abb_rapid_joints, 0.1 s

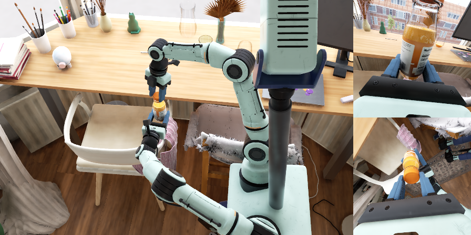R joints 6 4 -10 85 -6 73 -78, 342 -347 245, 9 15 -98, -86 50 0, 40. L joints -27 69 10 74 87 47 35, 339 -357 109, -9 -99 -9, -100 9 0, 56. Torso joints 247. Camera 89 533 1341, 12 -58 -81, -99 -15 -4
T_ROB_R: MoveAbsJ [5.7,4.3,-9.8,85.4,-5.9,73.1,-77.6], vmax, fine, tool0;
T_ROB_R: g_MoveTo 39.8;
T_ROB_L: MoveAbsJ [-27.0,68.5,9.8,74.1,87.5,47.0,34.7], vmax, fine, tool0;
T_ROB_L: g_MoveTo 55.6;
Set_torso [246.6];

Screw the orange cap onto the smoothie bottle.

T_ROB_R: MoveAbsJ [4.1,2.3,-10.2,89.1,-8.6,68.6,-52.8], vmax, fine, tool0;
T_ROB_R: g_MoveTo 0.3;
T_ROB_L: MoveAbsJ [-27.0,68.3,9.9,74.3,87.7,47.0,34.5], vmax, fine, tool0;
T_ROB_L: g_MoveTo 45.4;
